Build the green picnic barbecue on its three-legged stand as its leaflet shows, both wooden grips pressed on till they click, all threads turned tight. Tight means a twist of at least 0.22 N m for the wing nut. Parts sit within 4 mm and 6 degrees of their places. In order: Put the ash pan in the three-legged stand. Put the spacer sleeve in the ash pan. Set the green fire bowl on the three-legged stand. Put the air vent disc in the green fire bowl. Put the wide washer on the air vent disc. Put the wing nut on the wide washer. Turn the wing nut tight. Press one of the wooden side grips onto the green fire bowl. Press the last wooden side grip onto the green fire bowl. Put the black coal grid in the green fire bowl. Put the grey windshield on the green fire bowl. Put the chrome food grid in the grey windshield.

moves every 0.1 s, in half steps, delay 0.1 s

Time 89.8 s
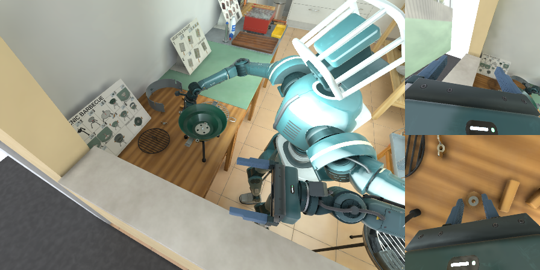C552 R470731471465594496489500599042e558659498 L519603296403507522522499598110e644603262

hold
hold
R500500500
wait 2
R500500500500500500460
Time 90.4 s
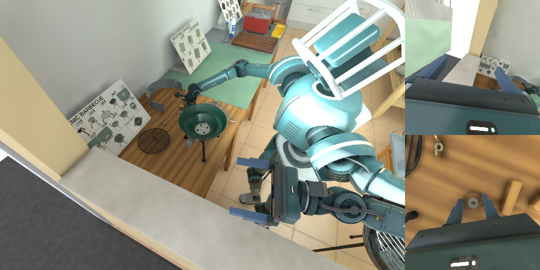C552 R470733471465594496489500599042e557660497 L519603296403507522522499598110e644603262

R500500500500500500460
R500500500500500500460
R500500500500500500467
hold
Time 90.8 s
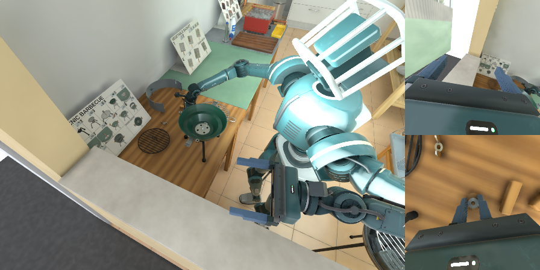C552 R470733471465594496489500599024e557660497 L519603296403507522522499598110e644603262

hold
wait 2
R500474498
R502446496500498500500
R504420492500494500500
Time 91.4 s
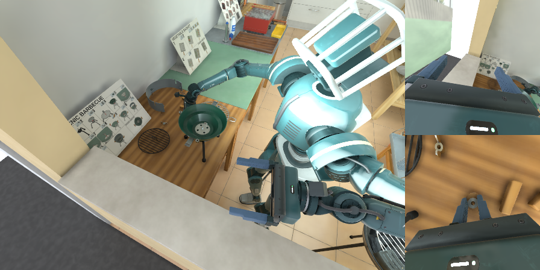C552 R470731471465594496489500599023e557660498 L519603296403507522522499598110e644603262

R509406487500490500500
R511396485500488500500
R511394485500486500500
R511394483498486500500
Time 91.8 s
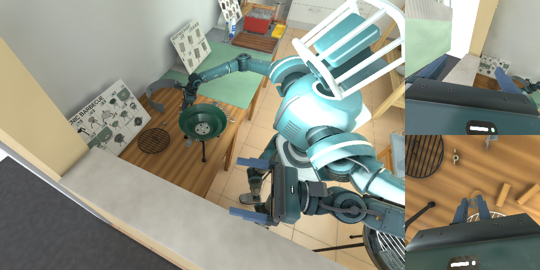C552 R471712468465593494483500599023e559653502 L519603296403507522522499598110e644603262

R511394481498486498500
R516396473500486498500
R522402465500484500500e496466506
R533418448500484500500
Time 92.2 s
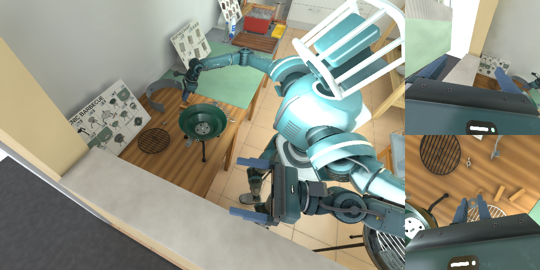C552 R474689464466593490473500596023e559646504 L519603296403507522522499598110e644603262

R544434433500484498500
R553458417500484498500
R557480411500484500500
R558498407500484500500
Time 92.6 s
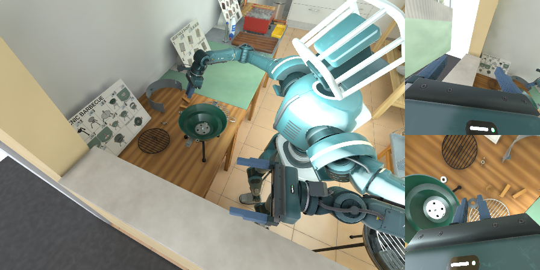C552 R483675451467594487461500592023e558642504 L519603296403507522522499598110e644603262

R558512409498486500500
R555532413498486498500
R553550419500484498500
R544564431500484500500
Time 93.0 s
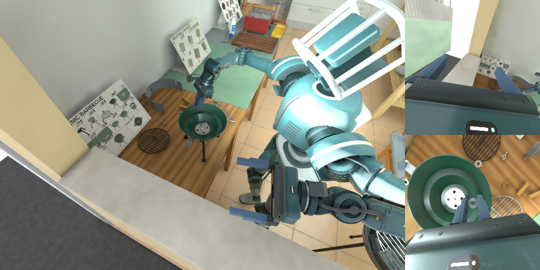C552 R496677432469594483452500588023e554645501 L519603296403507522522499598110e644603262

R535570444500486500500
R524564463500490500500
R515550477500492500500
R509528491
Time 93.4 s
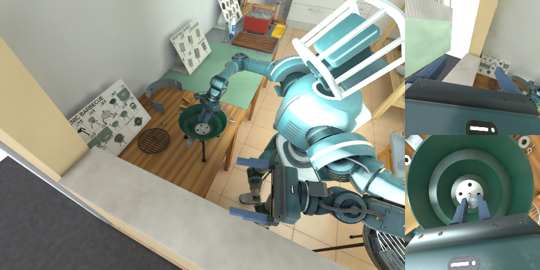C552 R504690420471594480443500582023e552652497 L519603296403507522522499598110e644603262

R502508496
hold
hold
hold
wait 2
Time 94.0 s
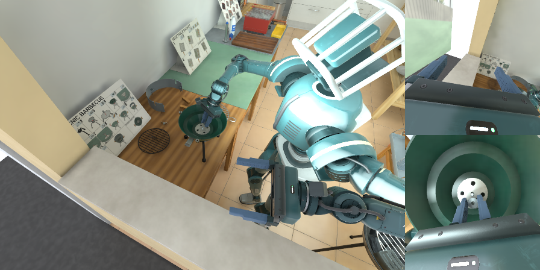C552 R505694419471594480442500581023e552653497 L519603296403507522522499598110e644603262

R487504489
R475510480498500500500
R479516485
R490518493
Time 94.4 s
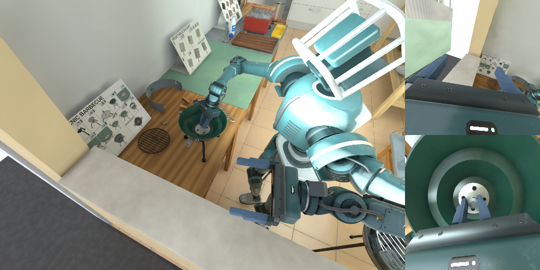C552 R501695416471594479442500581023e550654495 L519603296403507522522499598110e644603262

R498516498
R500512500
R500512500
R500516500
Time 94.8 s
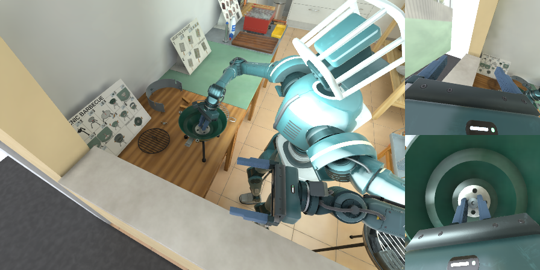C552 R501698416471593479442500581023e550656494 L519603296403507522522499598110e644603262

hold
hold
R500514502
R498510502
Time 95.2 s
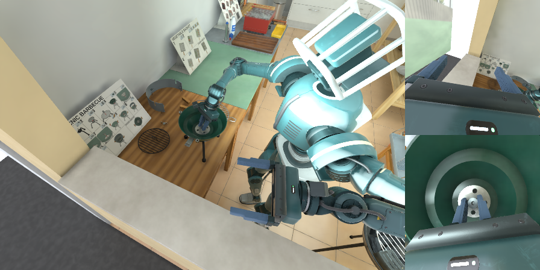C552 R501698416470593479442500581023e550656494 L519603296403507522522499598110e644603262

R498510500
hold
R500508498
R502508498
hold
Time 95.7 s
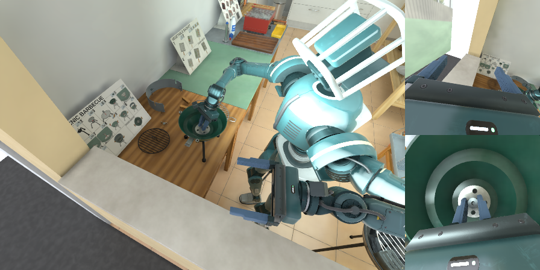C552 R501698416471593479442500581023e550656494 L519603296403507522522499598110e644603262

R504510500
hold
R504510502
R504510504
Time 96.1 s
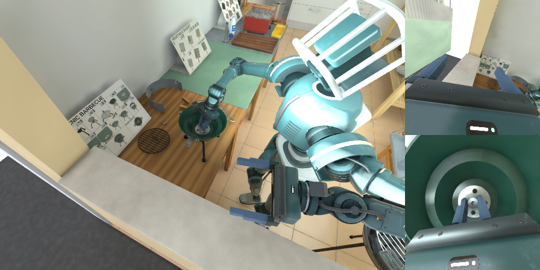C552 R501698416470593479442500581023e550656494 L519603296403507522522499598110e644603262

R502510504
R500510504
R498510502
R500512502502500498500
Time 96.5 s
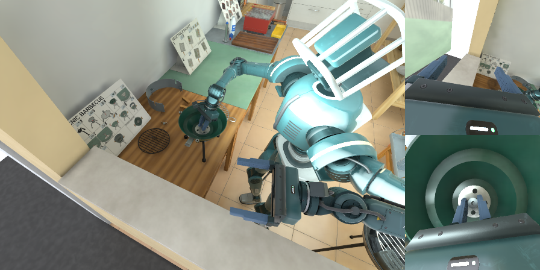C552 R501698416471593479442500581023e550656494 L519603295403507522522499598110e644603262

R502516502
hold
hold
R502508502
R502500502
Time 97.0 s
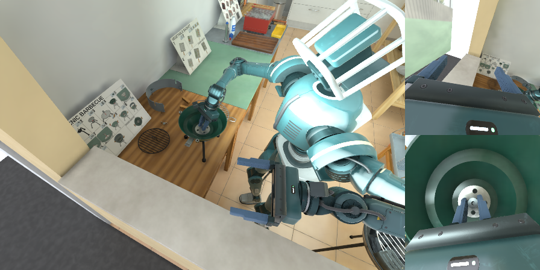C552 R501698416470593479442500581023e550656494 L519603295403507522522499598110e644603262

R502492500
R502486500
R500486500
hold
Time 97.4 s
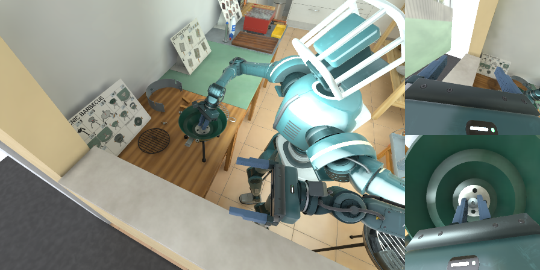C552 R501696416471594479442500581023e549655494 L519603296403507522522499598110e644603262

hold
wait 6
R500502498
hold
hold
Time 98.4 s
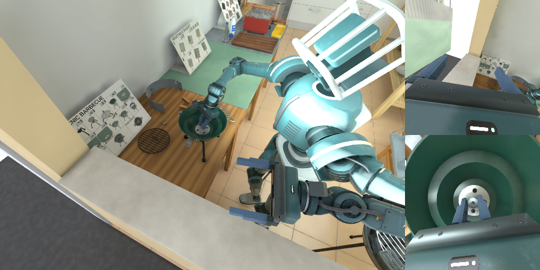C552 R501695416471594479442500581023e549655494 L519603296403507522522499598110e644603262

hold
R500500500508500504500
R500500500515500511500
R500504500513500509500
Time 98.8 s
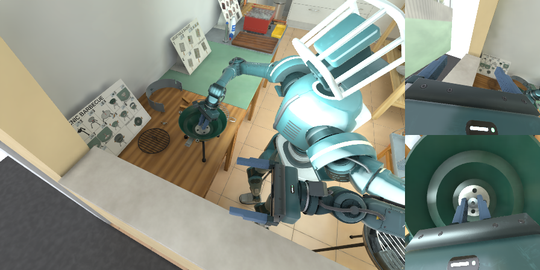C552 R501696416469594483442496581023e549655493 L519603296403507522522499598110e644603262

R500512500508500504500
R498514498e496498498
R500514496
hold
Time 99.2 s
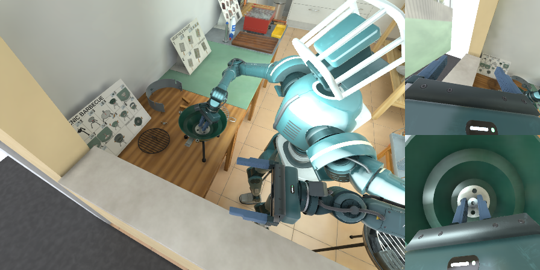C552 R501698415466593488442489581023e547656492 L519603296403507522522499598110e644603262

R504508500
R504508502
R504508504
R502508506
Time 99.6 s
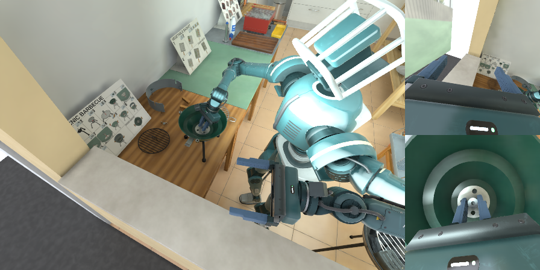C552 R501698415465593487442489581023e547655492 L519603295403507522522499598110e644603262

R500508506
R498508504
R496508504
R496508502
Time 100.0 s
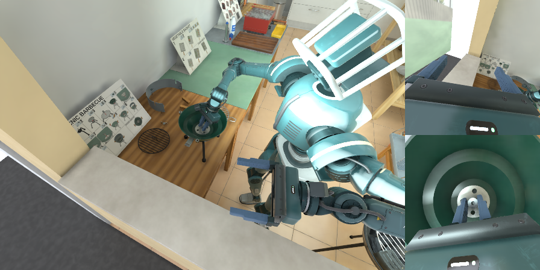C552 R501698416466593487442490581023e547655492 L519603295403507522522499598110e644603262

R498506500
R498506498
R500508498
R500512498500500500500
